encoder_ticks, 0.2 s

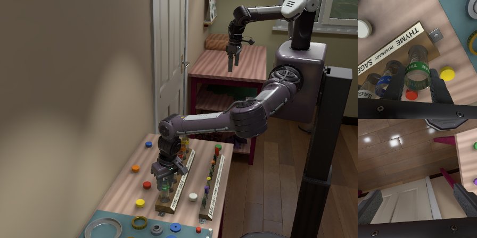R joints 162 56 -146 118 -84 33 135, 397 -319 366, 0 0 -100, 0 100 0, 110. L joints 99 84 -119 98 -60 1 74, 428 457 105, 15 -9 -98, 49 87 0, 35. Torso joints 869. Base. Camera -45 1392 912, 36 -82 -44, -91 -41 1
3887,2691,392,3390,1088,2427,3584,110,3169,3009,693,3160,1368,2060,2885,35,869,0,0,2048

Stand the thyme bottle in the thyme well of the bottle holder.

3887,2691,391,3390,1087,2427,3584,110,3152,3004,686,3155,1395,2055,2883,0,869,0,0,2048
